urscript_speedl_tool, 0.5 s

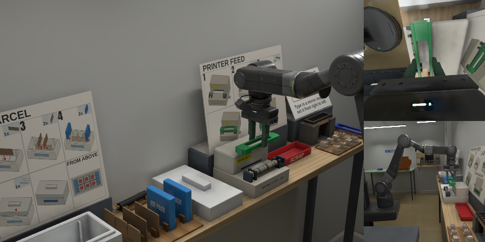R 240 628 1477, 0 100 0, -68 0 73, 39. Camera 780, 0 35 94, 100 1 0

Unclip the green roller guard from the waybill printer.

speedl(in_tool([0.000, 0.103, 0.026, 0.00, 0.00, 0.00]), a=5)
rq_move(255)
